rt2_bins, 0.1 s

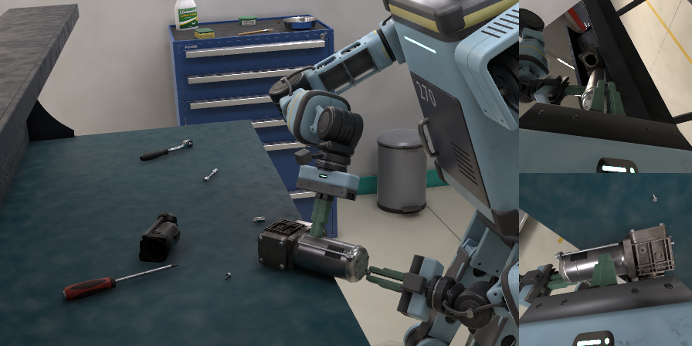R 372 83 85, 32 31 -90, 72 -69 2, 0. L 271 132 1, 71 -70 2, 46 45 -77, 7. Base. Camera 655 1385 697, -13 -93 -34, -99 15 -5

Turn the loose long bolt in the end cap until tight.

0 128 128 128 128 128 128 255 128 128 128 155 103 126 255 128 128 128
